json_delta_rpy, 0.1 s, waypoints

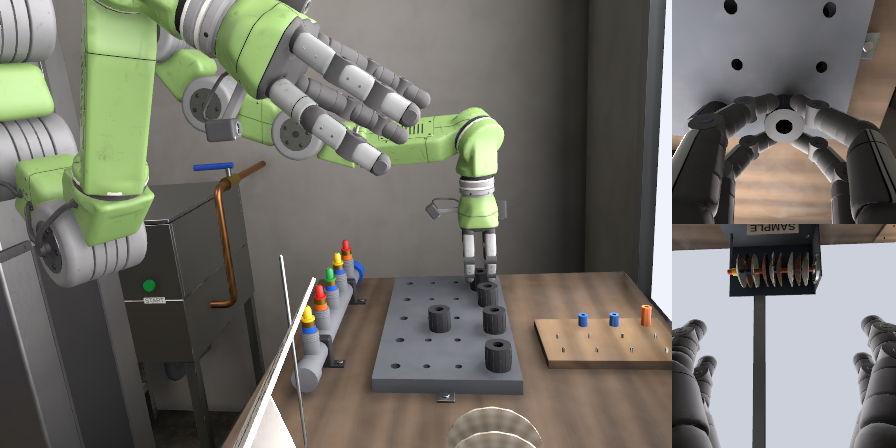R 568 -362 367, 82 0 -57, 0 100 0, 126, tips 18 -74 147, 18 74 147, -18 74 147, -18 -74 147. L 641 188 32, 0 0 -100, -1 100 0, 9, tips 19 12 146, 18 -12 146, -18 -13 146, -18 13 146. Base. Camera 613 -794 409, -22 94 -26, 97 20 -10

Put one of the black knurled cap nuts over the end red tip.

{"right": {"position": {"x": 0.3, "y": -0.3, "z": -0.2}, "index": {"index_x": 0.0, "index_y": -0.1, "index_z": 0.0}, "middle": {"middle_x": 0.0, "middle_y": -0.1, "middle_z": 0.0}}, "left": {"position": {"x": -1.6, "y": 0.7, "z": 24.4}, "rotation": {"roll": 0.0, "pitch": -0.2, "yaw": 0.3}, "grip": 0.00, "thumb": {"thumb_x": -0.8, "thumb_y": -7.3, "thumb_z": -3.0}, "index": {"index_x": 0.0, "index_y": 10.8, "index_z": -4.1}, "middle": {"middle_x": 0.0, "middle_y": 10.8, "middle_z": -4.1}, "ring": {"ring_x": 0.0, "ring_y": -10.1, "ring_z": -4.1}}, "base": {"forward": -0.4, "left": -0.1, "turn_left": 0.0}}
